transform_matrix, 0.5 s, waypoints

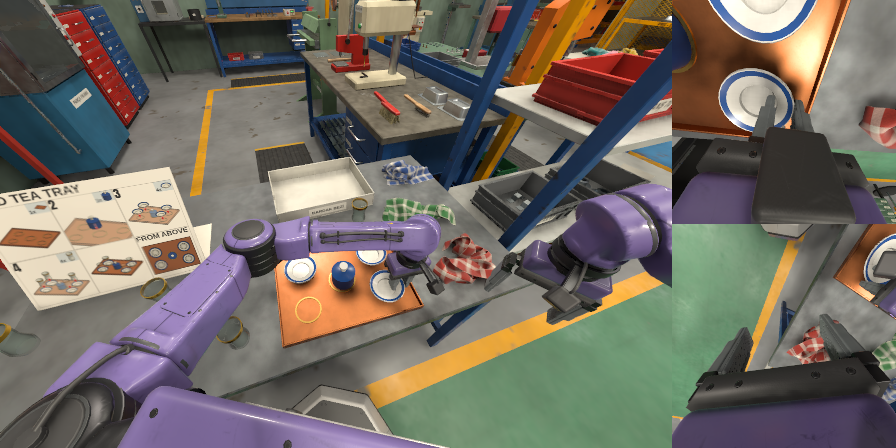R 361 -299 991, 0 0 -100, 45 89 0, 94. L 448 -109 827, 0 0 -100, 39 -92 0, 26. Base. Head 10 48. Camera 128 13 1396, 66 11 -74, 17 -99 0
right matrix: -0.892 0.452 -0.002 0.361 0.452 0.892 -0.001 -0.299 0.002 -0.002 -1.000 0.991; gripper: 0.094
left matrix: 0.921 0.390 -0.003 0.448 0.390 -0.921 0.000 -0.109 -0.003 -0.002 -1.000 0.827; gripper: 0.026
base: 0.000 0.000 0.000
head: 0.167 0.837

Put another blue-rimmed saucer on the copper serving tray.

right matrix: -0.892 0.452 -0.003 0.361 0.452 0.892 -0.001 -0.299 0.002 -0.002 -1.000 0.991
left matrix: 0.921 0.390 -0.003 0.448 0.390 -0.921 0.002 -0.109 -0.002 -0.003 -1.000 0.822; gripper: 0.023
